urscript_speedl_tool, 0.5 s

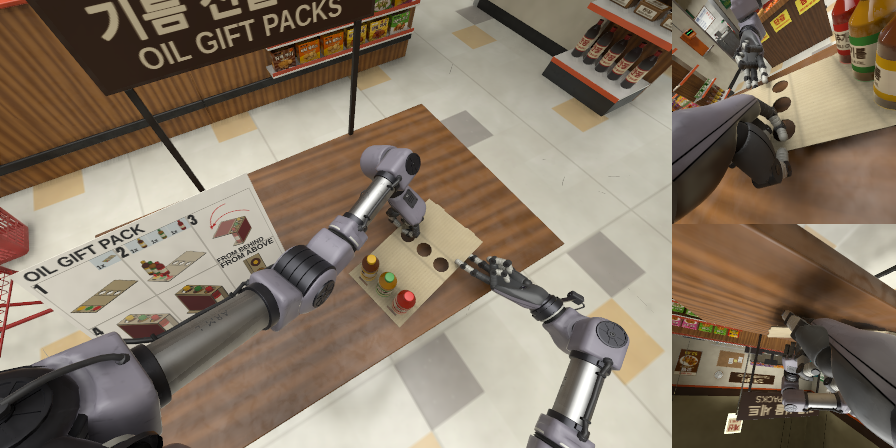R 385 594 258, -29 -50 82, -59 76 26, 0, tips 57 103 74, 30 143 98, 5 41 64, -20 145 98, -27 36 54. L 180 689 352, 0 100 0, -83 0 55, 1, tips 13 -36 108, 22 -59 110, 5 -45 63, -12 -42 56, -28 -40 51. Base. Head 30 62. Camera 712, 0 88 47, 100 0 0

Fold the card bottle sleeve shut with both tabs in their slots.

speedl(in_tool([-0.002, 0.012, 0.016, 0.00, 0.00, 0.00]), a=5) # right
rq_move(255) # right
set_thumb([0.000, 0.000, 0.000]) # right
set_index([0.000, 0.000, 0.000]) # right
set_middle([0.000, 0.000, 0.000]) # right
set_ring([0.000, 0.000, 0.000]) # right
set_little([0.000, 0.000, 0.000]) # right
speedl(in_tool([0.000, 0.000, 0.000, 0.00, 0.00, 0.00]), a=5) # left
rq_move(254) # left
set_thumb([0.000, 0.000, 0.000]) # left
set_index([0.000, 0.000, 0.000]) # left
set_middle([0.000, 0.000, 0.000]) # left
set_ring([0.000, -0.002, 0.000]) # left
set_little([0.000, 0.000, 0.000]) # left
set_base([0.000, 0.000, 0.000])
set_head([0.00, 0.00])
